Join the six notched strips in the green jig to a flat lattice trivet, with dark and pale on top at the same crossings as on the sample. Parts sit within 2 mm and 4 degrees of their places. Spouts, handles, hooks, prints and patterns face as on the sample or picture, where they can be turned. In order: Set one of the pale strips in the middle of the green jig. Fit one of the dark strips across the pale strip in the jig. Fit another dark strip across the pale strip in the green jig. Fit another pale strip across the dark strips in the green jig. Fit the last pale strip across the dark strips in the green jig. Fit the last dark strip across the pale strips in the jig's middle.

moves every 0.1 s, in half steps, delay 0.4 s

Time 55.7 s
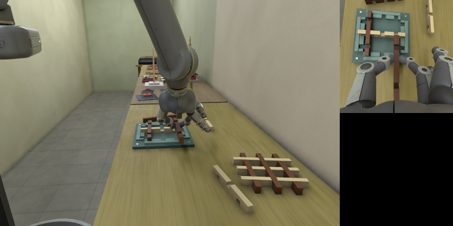C519 R505571434503582557600494504007t500484675i530598675m500515678r470603673e458429370

R498520550
R497522534
R499520518
R501514508
R500508502
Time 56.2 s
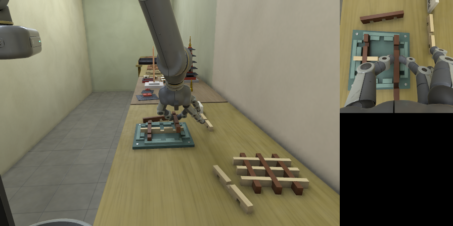C519 R504573457503583556600494504007t500484675i530595676m500515678r470603673e463431382

hold
hold
hold
R498506498500502500500
R496510498502502500500
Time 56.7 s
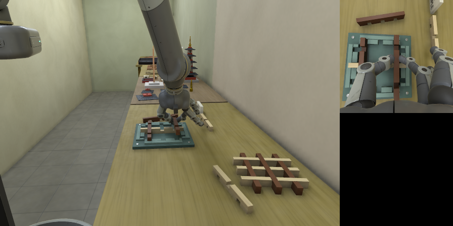C519 R504577461503582556600494504007t500484675i530595676m500515678r470603673e466435385

R498512498502502500500
R500512498
R500510500
R500510500
hold
R500504500
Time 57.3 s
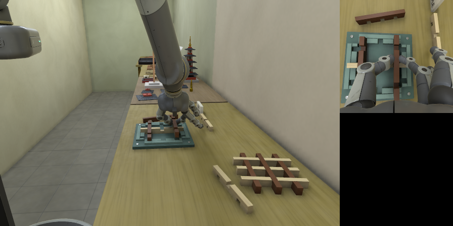C519 R503579460504582557600494502007t500484675i530595676m500515677r470603673e466438383

hold
hold
R500500502t500515494m500474488r500504498
Rt500505498m500491497r500501499
R500498500t500499500m500501500r500499500
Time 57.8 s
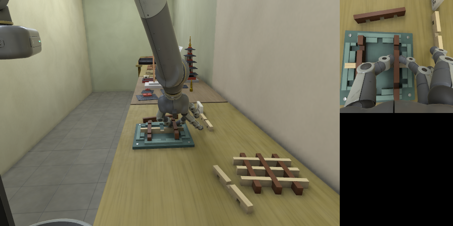C519 R503581460504582557600494502007t500484675i530595676m500515677r470603673e467439382

R500498500t500498500m500502500r500499501
R500494502498506500500t500497500m500503500r500496502
R500490502494516500500t500496500m500503500
R498486502490522501500t500487500i500514493m500512500r500511493
R498482502488528501500t500480500i500520489m500519500r500516490
R498480502488532503500t500474500i500520488m500525500r500518487
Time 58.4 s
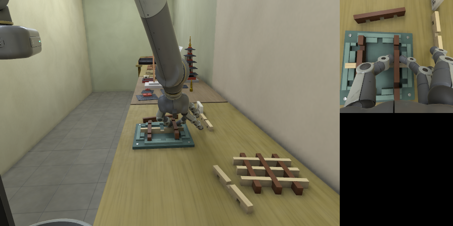C519 R503580460504582557600494502013t500482675i530595676m500517678r470603673e466439382

R498480500488532503500t500476500i500515489m500523500r500512491
R498482498486532503500i500510492r500509492
R498488496486532505500i500507494r500505496
R500492494488534507500r500504496
R501496492488534507500
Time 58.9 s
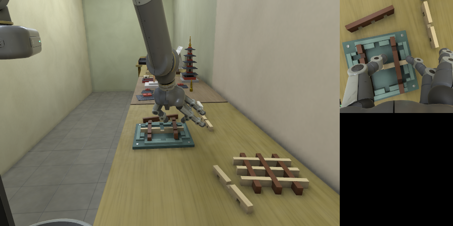C519 R503576461516587546597495477057t500459676i530615665m500540678r470616664e465431386

R501500490488532507500i500501499e495474563
R501500490489532509500e493474573
R501500488489532509500e487470593
R499502490489530509500e480472614
R495504492491524509500e473478624
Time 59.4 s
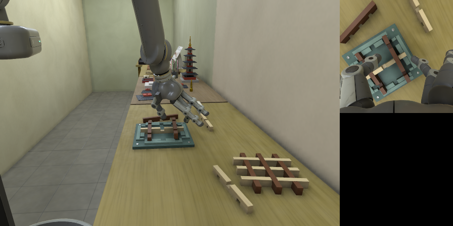C519 R503573459523593530585496448080t500447676i530624658m500551678r470624657e463422398

R502500496494518504500e465484629
R504498496496516502500e463494621
R500498496494516504500
R502498494494520506500
R503500490493528509500
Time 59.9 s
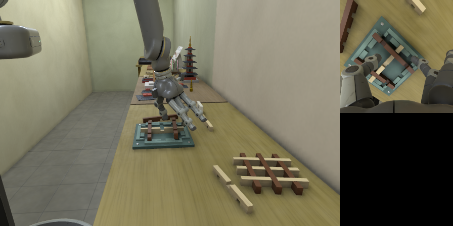C519 R503574455521596515568497427080t500447676i530624657m500551678r470624657e459415423

R503500488493532511500
R503500490493532513500
R501502492493534513500
R502504494495534512500
R502504498495532512500
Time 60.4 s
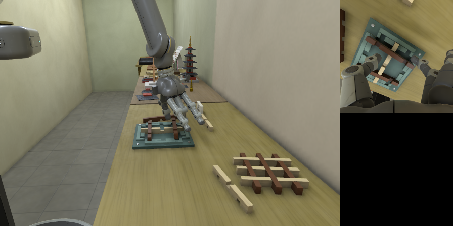C519 R504573453518598507551497414080t500447676i530624657m500551678r470624657e449417454

R502504498497532512500
R500504500499528510500
R500504500499522508500
R500502500498512506500
R502500500500504502500
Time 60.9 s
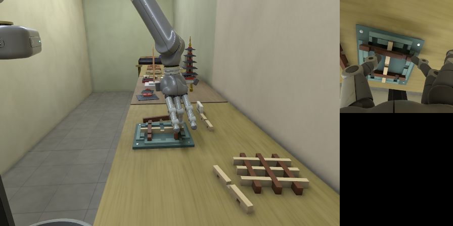C519 R504574452506600499521497402080t500447676i530624657m500551678r470624657e441427471

hold
hold
hold
R498502500
R500508498
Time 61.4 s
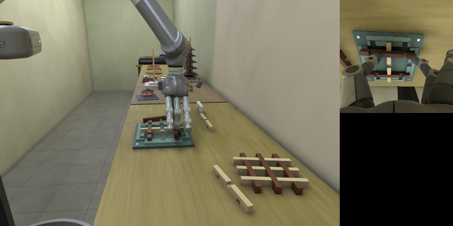C519 R505575452500600497507497400080t500447676i530624657m500551678r470624657e441432475

R500514498
R500514500
R500512500
R500512500
hold
R500504500
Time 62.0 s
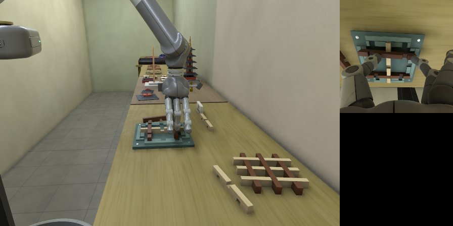C519 R504576451501600498507498400080t500447676i530624657m500551678r470624657e442433474

R500506500500498500500
R500510500500496500500
R502510500500496500500
R500510500500496500500t500499501
R500512500498496500500t500499501
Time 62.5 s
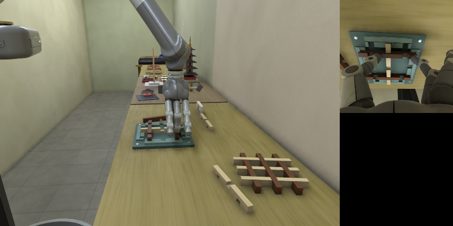C519 R504578451501600498507498400081t500447676i530624657m500551678r470624657e443434474

hold
hold
R500496502498504500500
R498492502498508500500
hold
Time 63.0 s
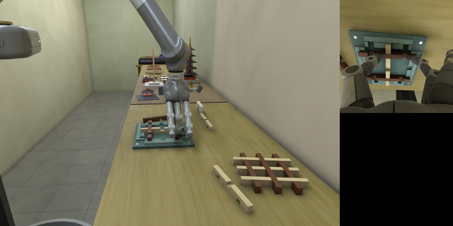C519 R505579451501600499511499401081t500447676i530624657m500551678r470624657e444435473

R498500498498502500500
hold
hold
hold
hold
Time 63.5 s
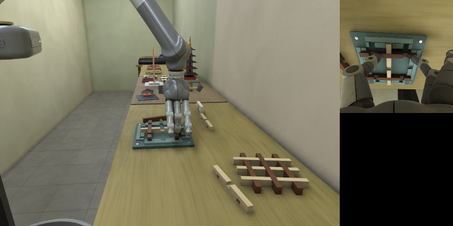C519 R505578452500600498507498400082t500446676i530624657m500551678r470624657e443434474

R500504500
R500514500
R500518500
R500522500498502500500
R500526500
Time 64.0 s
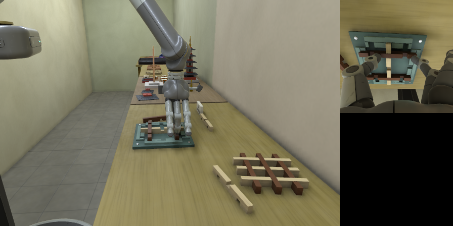C519 R505578452500600498507498400082t500446676i530624657m500551678r470624657e443435474

R498530500t500501500
R498534500
hold
R498534500
Rm500499502
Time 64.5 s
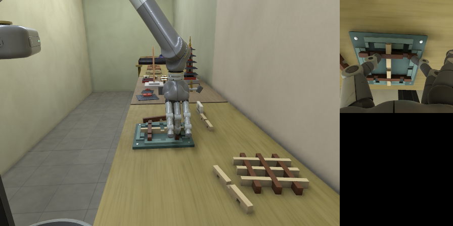C519 R505579452500600499507499400082t500446676i530624657m500551678r470624657e444435473

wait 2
R502504500t500510501m500491502
R500502496496506500500t500513501m500487501
R503486488498510496500t500512500
R504464474497516492500t500512500m500488500
R513460463497522490500t500512500m500488500
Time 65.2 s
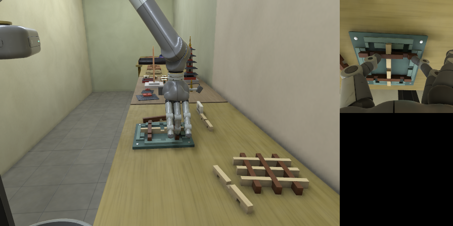C519 R505579452500600499507499400082t500446675i530624657m500551677r470624657e444435473

R518472451497528488500t500512500m500488500
R524484440497530486500t500512500m500489500
R527492430497532486500t500508498i500498502m500487497r500498502
R527498428495532486500t500503500i500501500m500497500r500501500
R527500428495532486500t500505499i500499500m500493498r500499501
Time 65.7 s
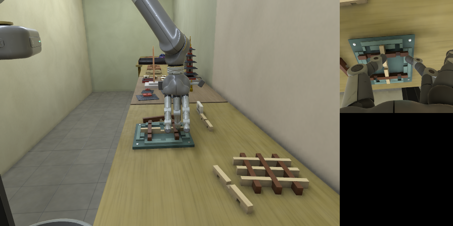C519 R507572445506600497492497400045t500464676i530624657m500532678r470624657e442430473

R529500428493532486500t500512497i500496503m500484495r500494505
R529500428493532486500t500501500i500501499m500498500r500499500
R529502430491532487500t500498501m500508502r500502498e510534505
R527502430491532489500i500508493e511540507
R527500430491532489500i500505496e511544507
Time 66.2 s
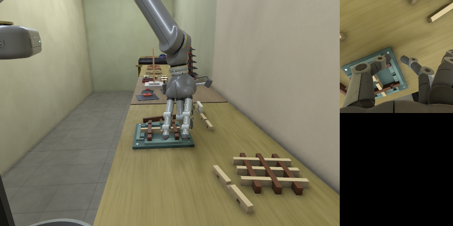C519 R515571426517598490462497408022t500474675i530622659m500519677r470624658e445431470

R529500428489532489500m500502501
R531502430487530489500
R531502430487530489500
R529500428487532491500
R529500428487532491500
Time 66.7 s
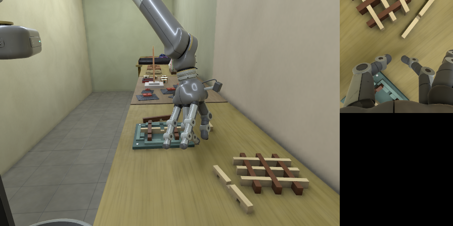C519 R523571405522595476435496424025t500475675i530625657m500523677r470624657e449440470

R529504430487532493500
R529508432487532493500
R528514438487528493500
R524520446488526495500
R519522456490522497500
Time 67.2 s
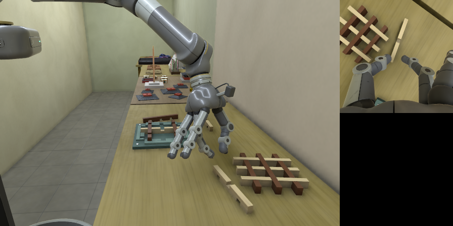C519 R531571385520589459414495449026t500475675i530625657m500524678r470624657e452458470

R516524467492516499500
R510520477494510498500
R505516486496506498500
R502510494498504498500
R502504496
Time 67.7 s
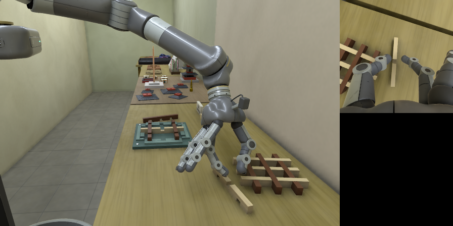C519 R537575369510583446404494473026t500475675i530625657m500524678r470624657e457479463

hold
hold
hold
R500506500
R500516498
